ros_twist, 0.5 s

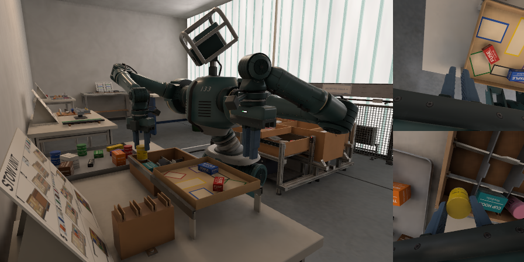R 355 -66 897, 0 0 -100, -39 92 1, 43. L 303 447 985, 0 0 -100, -10 -100 0, 12. Base. Camera 769 824 1169, -60 -77 -21, -79 62 -1

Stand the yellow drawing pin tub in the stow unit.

right_twist: {linear: {x: -0.002, y: 0.001, z: -0.099}, angular: {x: 0.00, y: 0.00, z: 0.00}}
right_gripper: {position: 0.037}
left_twist: {linear: {x: 0.000, y: 0.000, z: 0.000}, angular: {x: 0.00, y: 0.00, z: 0.00}}
left_gripper: {position: 0.012}
cmd_vel: {linear: {x: 0.000, y: 0.000}, angular: {z: 0.000}}
